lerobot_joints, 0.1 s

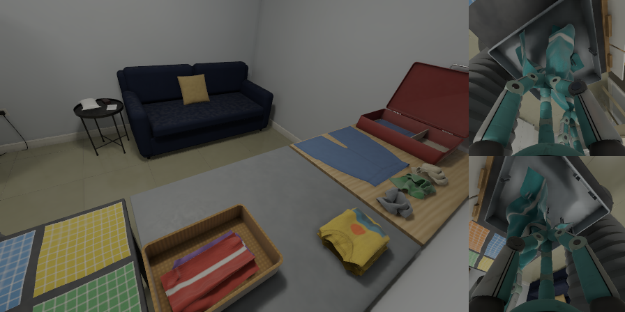R joints 92 29 -99 114 -116 86 51, 433 -59 997, -1 16 -99, -99 -15 -2, 0, tips 0 -6 147, 7 4 148, -8 4 149. L joints 86 32 -90 114 -123 98 53, 438 79 997, 0 -14 -99, 100 1 -1, 2, tips 0 6 147, 8 -6 148, -8 -7 148. Torso joints 438. Base. Camera 968 852 1492, -65 46 -61, 52 85 8
{"right_j1.pos": 92.4, "right_j2.pos": 29.1, "right_j3.pos": -99.2, "right_j4.pos": 113.9, "right_j5.pos": -115.5, "right_j6.pos": 86.4, "right_j7.pos": 50.8, "right_grip.pos": 0, "right_thumb_x.pos": 0.0, "right_thumb_y.pos": -5.8, "right_thumb_z.pos": 147.2, "right_index_x.pos": 7.0, "right_index_y.pos": 4.2, "right_index_z.pos": 147.8, "right_middle_x.pos": -8.2, "right_middle_y.pos": 3.9, "right_middle_z.pos": 148.5, "left_j1.pos": 85.7, "left_j2.pos": 31.6, "left_j3.pos": -90.1, "left_j4.pos": 113.9, "left_j5.pos": -123.1, "left_j6.pos": 97.8, "left_j7.pos": 53.1, "left_grip.pos": 1, "left_thumb_x.pos": 0.0, "left_thumb_y.pos": 5.6, "left_thumb_z.pos": 147.4, "left_index_x.pos": 7.8, "left_index_y.pos": -6.1, "left_index_z.pos": 148.3, "left_middle_x.pos": -8.0, "left_middle_y.pos": -7.1, "left_middle_z.pos": 148.4, "t1.pos": 438.4, "forward.pos": 0.0, "left.pos": 0.0, "turn_left.pos": 0.0}

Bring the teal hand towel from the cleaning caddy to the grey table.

{"right_j1.pos": 93.5, "right_j2.pos": 29.0, "right_j3.pos": -98.9, "right_j4.pos": 114.0, "right_j5.pos": -115.3, "right_j6.pos": 87.3, "right_j7.pos": 51.0, "right_grip.pos": 35, "right_thumb_x.pos": 0.0, "right_thumb_y.pos": 25.3, "right_thumb_z.pos": 122.9, "right_index_x.pos": -30.7, "right_index_y.pos": -17.8, "right_index_z.pos": 110.6, "right_middle_x.pos": 31.6, "right_middle_y.pos": -18.7, "right_middle_z.pos": 109.0, "left_j1.pos": 86.8, "left_j2.pos": 31.7, "left_j3.pos": -89.9, "left_j4.pos": 114.1, "left_j5.pos": -122.7, "left_j6.pos": 98.4, "left_j7.pos": 52.9, "left_grip.pos": 33, "left_thumb_x.pos": 0.0, "left_thumb_y.pos": -26.2, "left_thumb_z.pos": 123.5, "left_index_x.pos": -29.6, "left_index_y.pos": 17.2, "left_index_z.pos": 110.7, "left_middle_x.pos": 28.6, "left_middle_y.pos": 16.2, "left_middle_z.pos": 110.9, "t1.pos": 438.5, "forward.pos": 0.0, "left.pos": 0.0, "turn_left.pos": 0.0}
